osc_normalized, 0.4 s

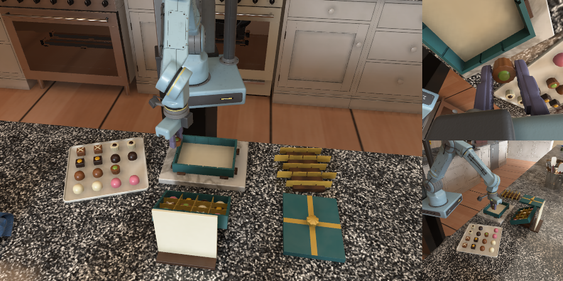R 579 -84 101, 0 0 -100, 81 -58 0, 26. Base. Camera 1369 -103 761, -75 11 -65, 14 99 0

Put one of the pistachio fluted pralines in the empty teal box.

[-0.027, 0.276, -0.040, 0.003, -0.002, 0.401, 0.45, 0.000, 0.000, 0.000]
